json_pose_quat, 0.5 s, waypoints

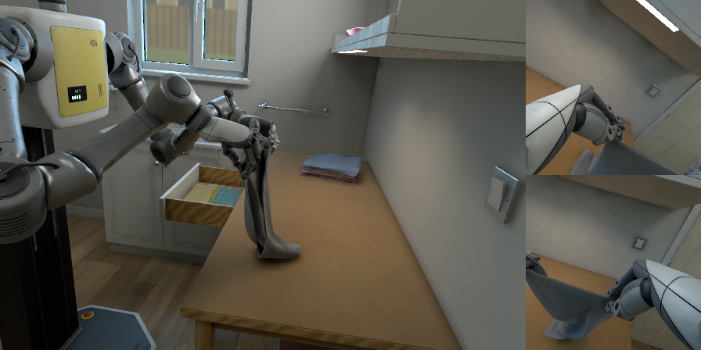R 604 -130 1101, 22 35 -91, 98 -8 21, 0, tips 17 41 135, 26 54 136, 9 54 136, -12 51 132. L 631 75 1110, 36 -85 -38, -92 -39 0, 0, tips 17 -43 134, 26 -54 136, 3 -51 135, -12 -51 131. Base. Camera 735 -911 1363, -11 94 -33, 99 14 8
{"right": {"position": [0.604, -0.130, 1.101], "rotation": [0.051, -0.707, -0.675, -0.205], "gripper": 0.000, "thumb": [0.017, 0.041, 0.135], "index": [0.026, 0.054, 0.136], "middle": [0.009, 0.054, 0.136], "ring": [-0.012, 0.051, 0.132]}, "left": {"position": [0.631, 0.075, 1.110], "rotation": [0.310, 0.692, -0.459, 0.463], "gripper": 0.000, "thumb": [0.017, -0.043, 0.134], "index": [0.026, -0.054, 0.136], "middle": [0.003, -0.051, 0.135], "ring": [-0.012, -0.051, 0.131]}, "base": [0.000, 0.000, 0.000]}

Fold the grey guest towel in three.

{"right": {"position": [0.613, -0.122, 1.175], "rotation": [-0.010, -0.705, -0.693, -0.154], "thumb": [0.022, 0.077, 0.118], "index": [0.019, 0.033, 0.126], "middle": [0.005, 0.043, 0.129]}, "left": {"position": [0.638, 0.071, 1.111], "rotation": [0.315, 0.684, -0.469, 0.462], "thumb": [0.021, -0.077, 0.118], "index": [0.020, -0.034, 0.126], "middle": [0.006, -0.041, 0.130], "ring": [-0.012, -0.053, 0.131]}}
